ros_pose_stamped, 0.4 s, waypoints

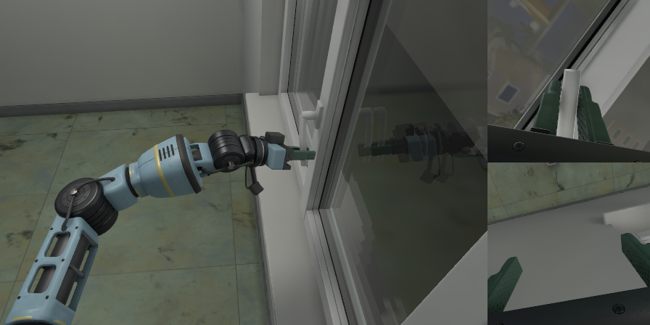R 307 -4 1469, 0 0 -100, 0 100 0, 110. L 531 710 1239, 92 20 -32, -33 85 -42, 18. Camera 339 126 1856, 5 68 -74, 100 -8 -1
right_pose: {position: {x: 0.3066, y: -0.0044, z: 1.4695}, orientation: {x: 0.001, y: 1.000, z: 0.002, w: 0.002}}
right_gripper: {position: 0.1100}
left_pose: {position: {x: 0.5307, y: 0.7097, z: 1.2393}, orientation: {x: -0.269, y: 0.767, z: -0.070, w: 0.578}}
left_gripper: {position: 0.0185}

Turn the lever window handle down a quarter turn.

right_pose: {position: {x: 0.3072, y: -0.0041, z: 1.4696}, orientation: {x: 0.000, y: 1.000, z: 0.002, w: 0.001}}
left_pose: {position: {x: 0.5355, y: 0.7503, z: 1.2256}, orientation: {x: -0.171, y: 0.771, z: 0.063, w: 0.610}}
left_gripper: {position: 0.0001}
